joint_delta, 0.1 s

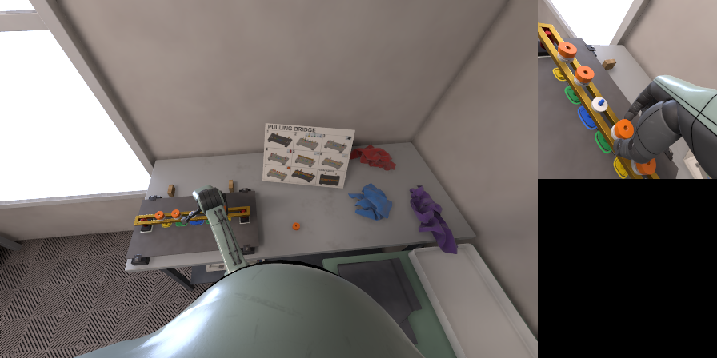R joints -36 8 99 2 -70 -5, 512 346 129, 0 0 -100, 76 65 0, 22, tips 19 28 148, 20 85 150, 8 52 89, -14 49 80. Torso joints 836. Base. Head 10 53. Camera 103 13 948, 60 10 -80, 17 -98 0

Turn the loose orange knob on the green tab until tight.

R541517477621482312501t500500500i500500500m500500500r500500499 B500500500 E499500
